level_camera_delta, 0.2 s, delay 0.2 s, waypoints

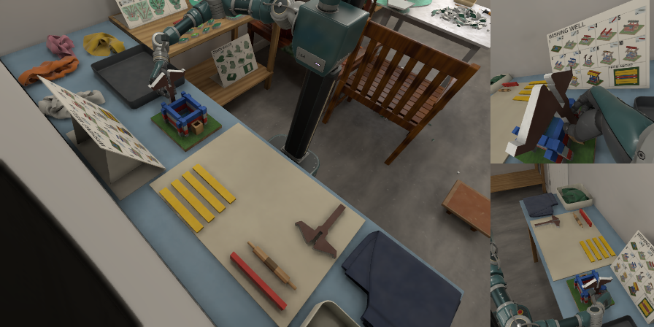R -268 719 838, 60 57 -55, -68 2 -73, 9, tips 15 30 125, 15 64 125, 7 44 72, -10 40 64, -22 40 57. Base. Camera 835, 5 82 57, 100 -6 0

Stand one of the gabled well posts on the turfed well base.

R500504500500500500491t500503500i500497499m500500500r500500500l500500500
